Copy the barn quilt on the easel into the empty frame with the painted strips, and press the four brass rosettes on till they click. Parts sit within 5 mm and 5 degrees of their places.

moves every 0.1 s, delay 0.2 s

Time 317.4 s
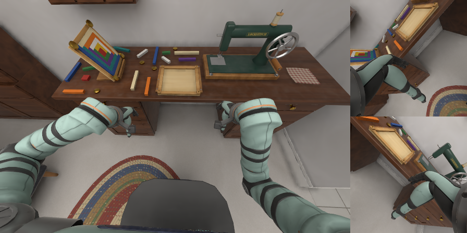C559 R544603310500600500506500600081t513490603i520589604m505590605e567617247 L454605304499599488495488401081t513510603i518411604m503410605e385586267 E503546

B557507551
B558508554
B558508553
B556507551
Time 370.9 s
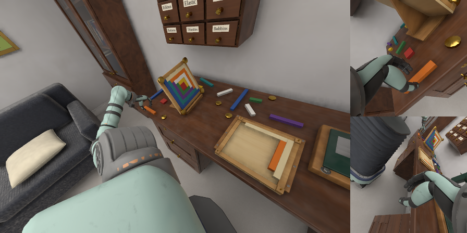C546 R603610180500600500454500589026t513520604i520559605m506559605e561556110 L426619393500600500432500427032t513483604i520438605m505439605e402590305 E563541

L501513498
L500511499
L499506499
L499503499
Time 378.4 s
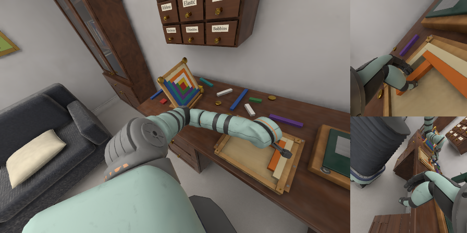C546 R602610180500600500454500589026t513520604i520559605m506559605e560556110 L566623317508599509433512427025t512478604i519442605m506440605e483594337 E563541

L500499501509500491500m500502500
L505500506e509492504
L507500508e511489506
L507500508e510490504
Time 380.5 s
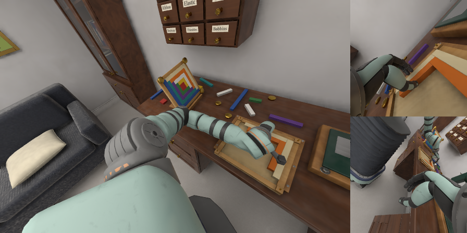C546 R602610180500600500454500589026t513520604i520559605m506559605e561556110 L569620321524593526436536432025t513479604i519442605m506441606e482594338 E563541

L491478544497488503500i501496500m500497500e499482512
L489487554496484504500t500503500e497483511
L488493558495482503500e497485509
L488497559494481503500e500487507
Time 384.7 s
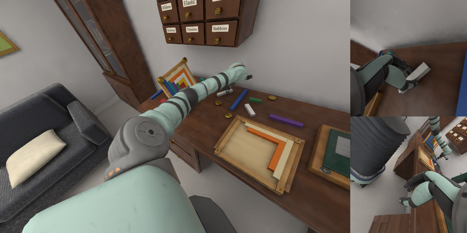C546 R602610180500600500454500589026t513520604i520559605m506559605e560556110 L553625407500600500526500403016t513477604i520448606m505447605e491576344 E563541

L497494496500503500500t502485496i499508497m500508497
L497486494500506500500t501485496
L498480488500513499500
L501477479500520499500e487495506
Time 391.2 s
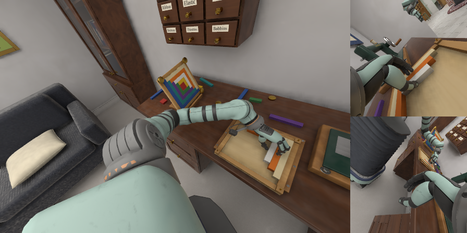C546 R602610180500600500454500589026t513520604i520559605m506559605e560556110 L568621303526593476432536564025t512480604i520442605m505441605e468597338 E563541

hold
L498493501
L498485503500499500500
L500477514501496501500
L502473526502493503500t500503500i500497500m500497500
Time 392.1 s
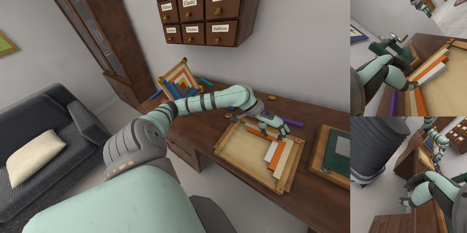C546 R602610180500600500454500589026t513520604i520559605m506559605e560556110 L569610314524595481424531557029t512481604i520440605m505440605e468587344 E563541

L504501551504480508500
L504503551504480508500
L504507550503480509500
L504511546502481509500
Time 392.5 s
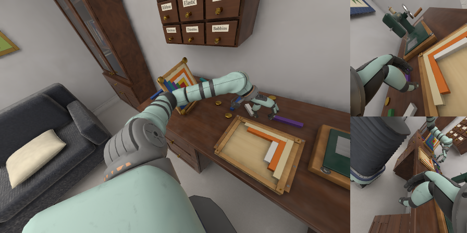C546 R602610180500600500454500589026t513520604i520559605m506559605e561556110 L571609338516598493407517534032t512483604i520438605m505438606e468579348 E563541

L503515536502483507500
L502518525502487506500
L500517513501492504500
L499513504501495502500
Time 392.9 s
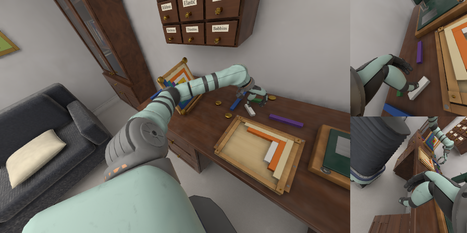C546 R602610180500600500454500589026t513520604i520559605m506559605e560556110 L573613358504600499400504506032t512483604i520438605m505438606e473575349 E563541

hold
L498502499
hold
L498500499
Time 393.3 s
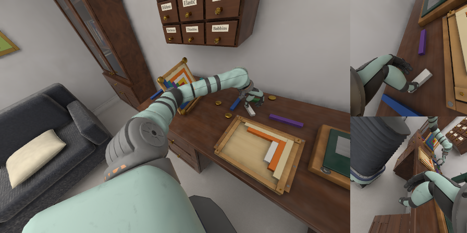C546 R602609180500600500454500589026t513520604i520559605m506559605e560556109 L574619362500600500400500498032t512483604i520438605m505438606e476576348 E563541

L498500499
L497503500
L496507500
L496511500
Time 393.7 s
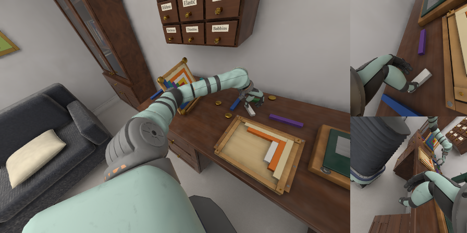C546 R602610180500600500454500589026t513520604i520559605m506559605e560556110 L574619362500600500400500498032t512483604i520438605m505438606e476576348 E563541

L496512500
L497510499
L498506499
hold
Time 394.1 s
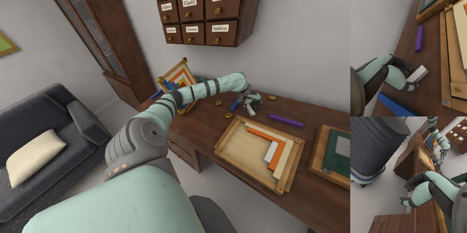C546 R602609180500600500454500589026t513520604i520559605m506559605e560556109 L573624362500600500400500498032t512483604i520438605m505438606e475578348 E563541

hold
Lt500497500i500503500m500503500
Lt500495500i500508500m500506500
Lt500495500i500510500
Lt500495500i499505500m500506500
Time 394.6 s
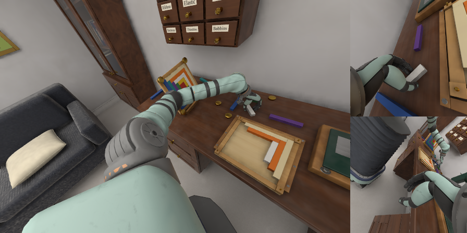C546 R602610180500600500454500589026t513520604i520559605m506559605e560556110 L573625362500600500400500498029t512482604i520439605m505440606e475579348 E563541

Lt500496500i499505500m500506500
Lt500496500
Lt501500500i500501500m500501500
Lt501494498i500503499m500503498
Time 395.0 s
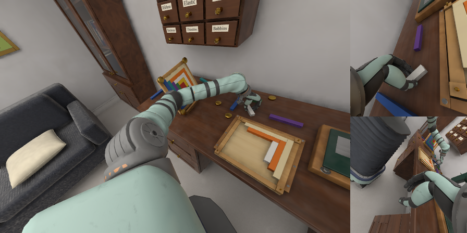C546 R602610180500600500454500589026t513520604i520559605m506559605e560556110 L573625362500600500400500498018t512477605i520447606m505447606e475579348 E563541

Lt501487496i499506498m500505497
Lt501484495i499508497m500507496
hold
L498493499t501485495i499508497m499507497
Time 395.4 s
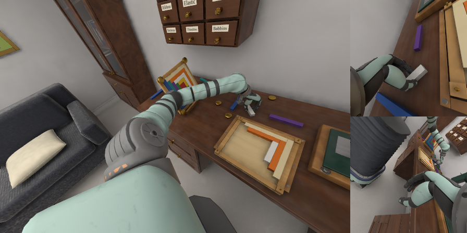C546 R602610180500600500454500589026t513520604i520559605m506559605e560556110 L573625362500600500400500498015t513476604i520448605m506448605e475579348 E563541

L498484498
L497474492500498500500
L495467485500495500500e507493502
L493474478500492500500e505496501
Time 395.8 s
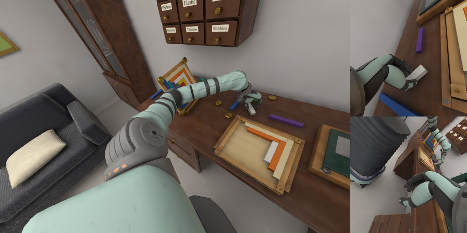C546 R602609180500600500454500589026t513520604i520559605m506559605e560556109 L573620361500600500400500498015t512475604i520448605m505448605e475577348 E563541

L491485473499489500500
L491492471499487499500
L491496469500486500500
L492498469500486500500
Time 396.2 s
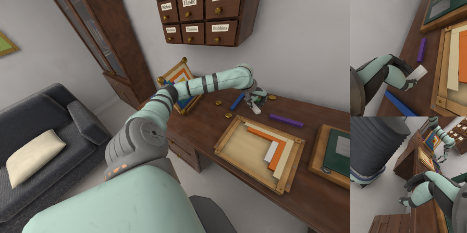C546 R602609180500600500454500589026t513520604i520559605m506559605e560556110 L570610349500600500402500481015t512475604i520448605m505448605e470573350 E563541

L492499469499486500500
L491500469499485500500
L491501469499485500500
L491502469499485500500
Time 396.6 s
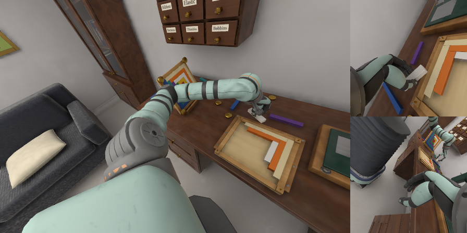C546 R602609180500600500454500589026t513520604i520559605m506559605e560556110 L567609337500600500407500463015t512475604i520448605m505448605e471573350 E563541

L491504470500485500500
L492506471500485500500
L493507473499486500500
L494509478499488500500
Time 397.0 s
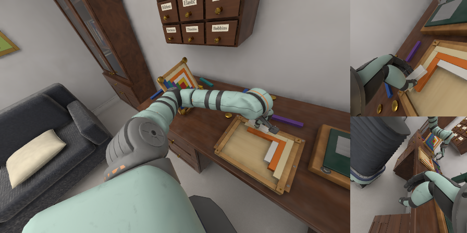C546 R602609180500600500454500589026t513520604i520559605m506559605e560556110 L563611324500600500418501442015t512475604i520448605m505448605e477576348 E563541

L494511483500489501500
L496511490500492501500
L497509495500495500500
L497505498
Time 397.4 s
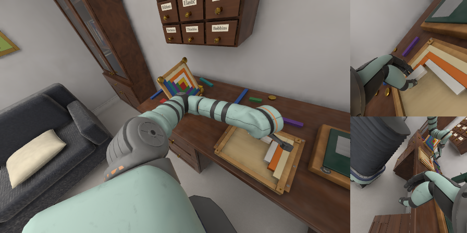C546 R602609180500600500454500589026t513520604i520559605m506559605e560556110 L561615315500600500430500429015t512475604i520448605m505448605e484581345 E563541

L498502499
hold
hold
L499506500
L500511501499500500500
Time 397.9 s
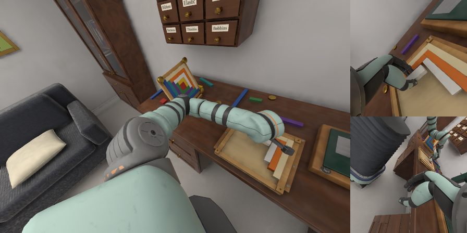C546 R602609180500600500454500589026t513520604i520559605m506559605e560556110 L561617315500600500432500427015t512475604i520448605m505448605e485583343 E563541

L500512500
L500511499
L500508498
L500505498t501489497i499506498m500505499
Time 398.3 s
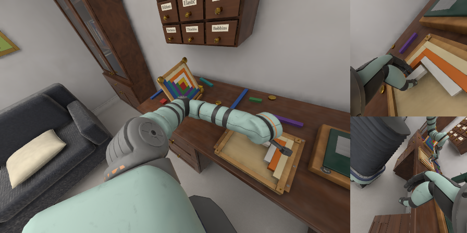C546 R602609180500600500454500589026t513520604i520559605m506559605e560556110 L562621315500600499432500427015t512475604i520448605m505448605e484585342 E563541

Lt500496499i500502499m500502499
Lt500501500i500499500m500499500
L498501499t500501500
Lt500501500i500498500m500498500
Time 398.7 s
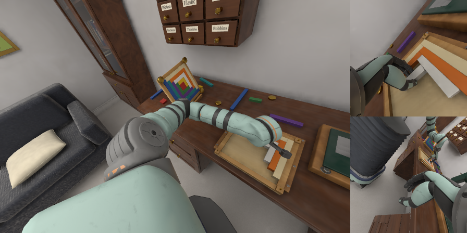C546 R602609180500600500454500589026t513520604i520559605m506559605e560556110 L563623314500600500432500427015t512476604i520448605m505448605e484587342 E563541

Lt500502500i500497500m500497500
Lm500496500
Lm500495500
hold
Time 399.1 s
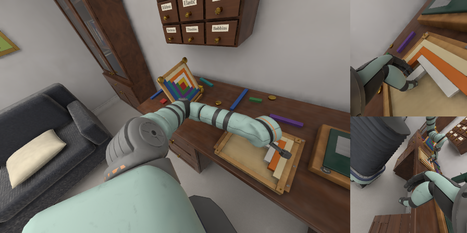C546 R602609180500600500454500589026t513520604i520559605m506559605e560556110 L563623314500600500432500427019t512478604i520446605m505447604e484587342 E563541

L499500500t500499500m500495501
L499500500501500499500m500494502
L498498498508500492500
L496497497516500486500m500494502
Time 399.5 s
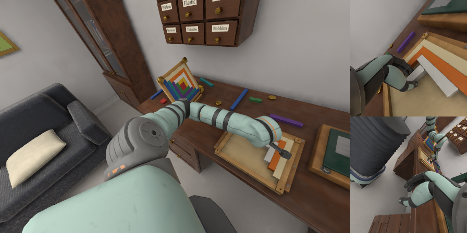C546 R602609180500600500454500589026t513520604i520559605m506559605e561556110 L563623314500600500432500427021t512479604i520444605m505446603e485587342 E563541

L495497496518500484500t500501500i500498500m500498500
L496497496515500486500m500501500
L500498500509500492500i500498500
L504500505503500497500
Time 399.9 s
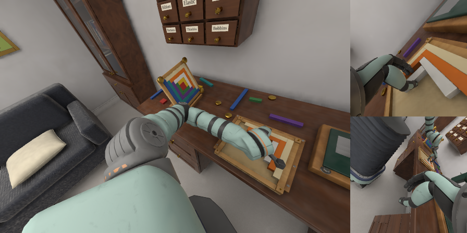C546 R602609180500600500454500589026t513520604i520559605m506559605e560556110 L562622314517597519434525429024t512478604i520444605m505440606e482591339 E563541

L506500508
L506500508
L505500505
L502500503
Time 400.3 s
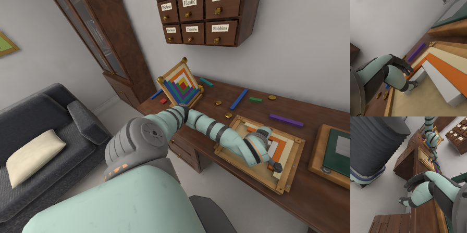C546 R602609180500600500454500589026t513520604i520559605m506559605e560556110 L565621316525593526436536432025t512479604i520442605m505442605e482592339 E563541

L499499500
L497498497t501500500
hold
hold
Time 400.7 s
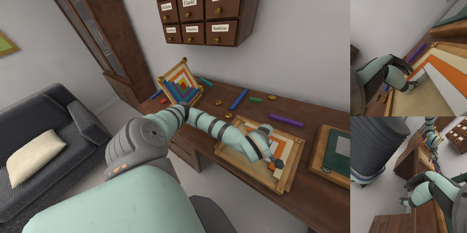C546 R602609180500600500454500589026t513520604i520559605m506559605e560556110 L566621318525593526436536432025t512480604i520442605m505442605e483590340 E563541

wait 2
L497501499
hold
L498500499
hold
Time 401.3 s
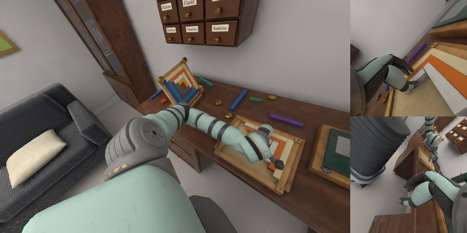C546 R602609180500600500454500589026t513520604i520559605m506559605e560556110 L566621317525593526436536432025t513480604i520442605m505442605e482591340 E563541

hold
L498493500e507492502
L497483501e507490504
L493469506e504486507
L489459512499500501500t500503500i500496500m500497500e500480512
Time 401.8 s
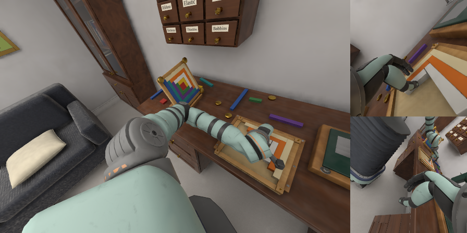C546 R602610180500600500454500589026t513520604i520559605m506559605e560556110 L566618317525593526436536432025t513480604i520442605m505442605e483590340 E563541

L483456519496500503500e493471517
L478457526494499505500e485464520
L473460531493499507500e477458520
L469465534492500508500
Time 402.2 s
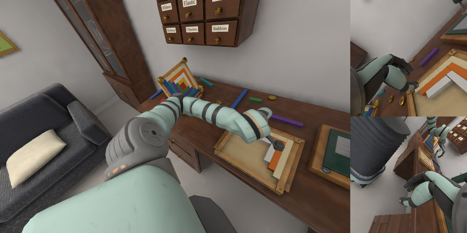C546 R602610180500600500454500589026t513520604i520559605m506559605e560556110 L560601324522595522435531430030t513482604i520439605m505439605e480582345 E563541

L465469535492501508500
L463471534492503508500
L462474530494504506500e456465498
L460477527495505504500e455473492
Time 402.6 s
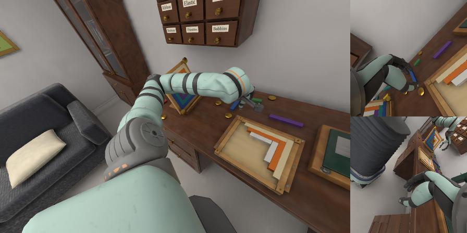C546 R602610180500600500454500589026t513520604i520559605m506559605e561556110 L547586338510599510431515429031t513483604i520438605m505439605e462560353 E563541

L461478521496507504500e463487490
Re508509507 L465478515498509503500e473504492
L462476513498509502500
L459475513498510502500
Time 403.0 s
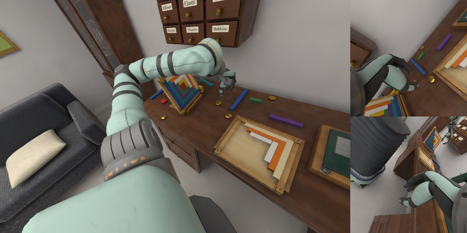C546 R603610180500600500454500589026t513520604i520559605m506559605e561557110 L532576348504600503423505436032t513483604i520438605m505439605e439545350 E563541

L458471513499510502500
L458470512499509502500
L463473511500507502500
L469478510500505502500
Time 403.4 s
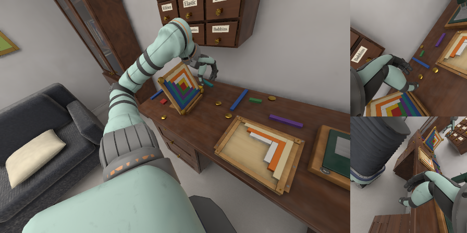C546 R603610180500600500454500589026t513520604i520559605m506559605e561556110 L515563354502600500415502448032t513483604i520438605m505439605e428557345 E563541

L479485508
L487492505
L493496502
L496499500
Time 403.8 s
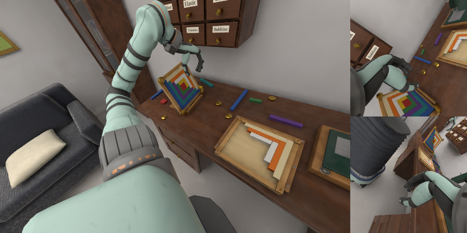C546 R603610180500600500454500589026t513520604i520559605m506559605e561556110 L504554358500600500411500454032t513483604i520438605m505439605e424558343 E563541

hold
hold
hold
B498503498
B495508494
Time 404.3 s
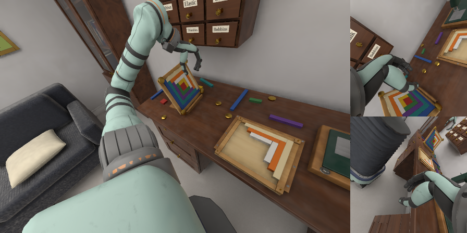C546 R603610180500600500454500589026t513520604i520559605m506559605e561556110 L503554359500600500412500453032t513483604i520438605m505439605e424558343 E563541

B491513490
B488519486
B484524483
B481529479
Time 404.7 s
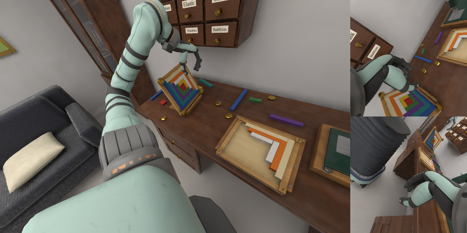C546 R602610180500600500454500589026t513520604i520559605m506559605e562556110 L503554359499600500412500453032t513483604i520438605m505439605e423558342 E563541

B478534476
B475539472
B473543469
B471546467
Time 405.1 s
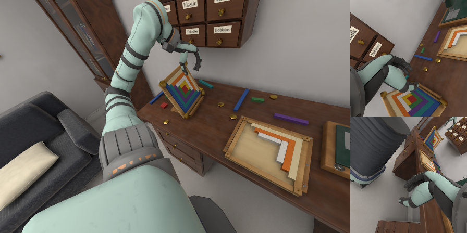C546 R602610180500600500454500589026t513520604i520559605m506559605e564556110 L503554359500600500412500453032t513483604i520438605m505439605e424558342 E563541

B467549466
B465552463
R498499505 B464555461
B462559458
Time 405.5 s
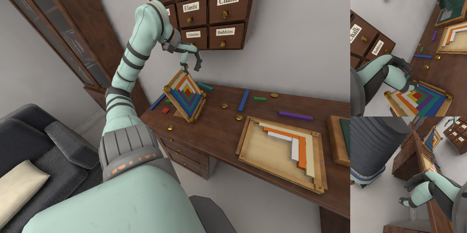C545 R603611182500600500454500589026t513520604i520559605m506559605e566558114 L504554361500600500411500454032t513483604i520438605m505439605e426559345 E563541

L506502500 B463560457
R505505499 B464560457
B464560457
B464560457
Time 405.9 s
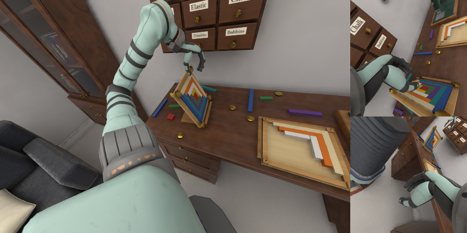C545 R607611182500600500454500589026t513520604i520559605m506559605e573560113 L507555361500600500411500454032t513483604i520438605m505439605e431558343 E563541

B464559457
B465558458
B465557460
B466554461
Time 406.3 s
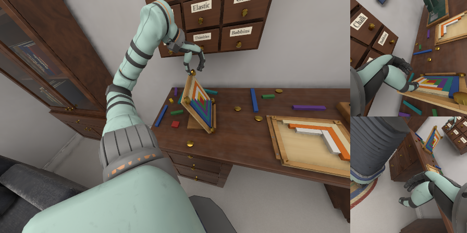C545 R607611182500600500454500589026t513520604i520559605m506559605e572560113 L507555361500600500411500453032t513483604i520438605m505439605e431558343 E563541

B468551463
B470548466
B471544468
B474540471
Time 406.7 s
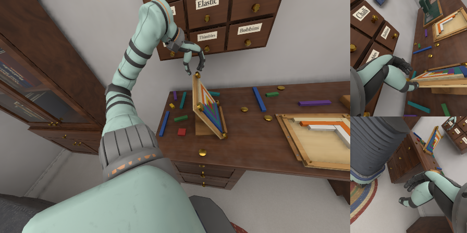C546 R607610179500600499454501589026t513520604i520559605m506559605e572559109 L507555358500600499412500453032t513483604i520438605m505439605e431556339 E563541

B477537474
B480532477
B483527480
B486522484
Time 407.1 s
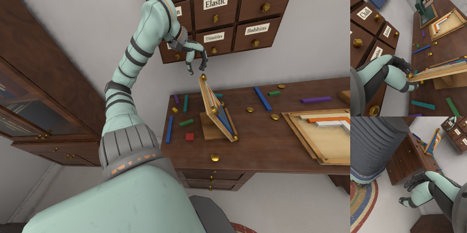C546 R609610179500600500454500589026t513520604i520559605m506559605e572560110 L509554357500600500412500453032t513483604i520438605m505439605e433554341 E563541

B489516488
B492511492
hold
hold
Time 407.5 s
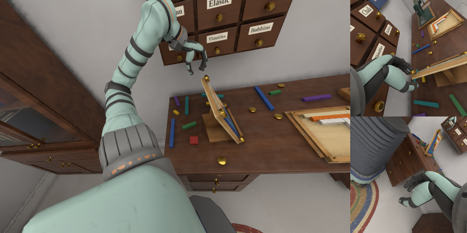C546 R609610178500600500454500589026t513520604i520559605m506559605e571560109 L509554357500600500412500453032t513483604i520438605m505439605e433554342 E563541

hold
hold
hold
hold
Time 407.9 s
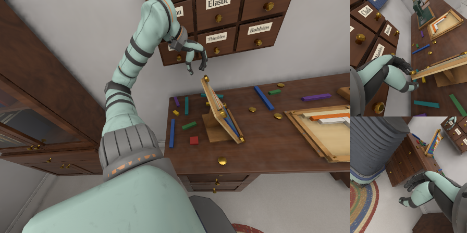C546 R608610179500600500454500589026t513520604i520559605m506559605e568560110 L509554357500600500412500453032t513483604i520438605m505439605e431554343 E563541

L499500498e495503497
Le488495494
Re503498502 Le485490492
L499499498e486488491
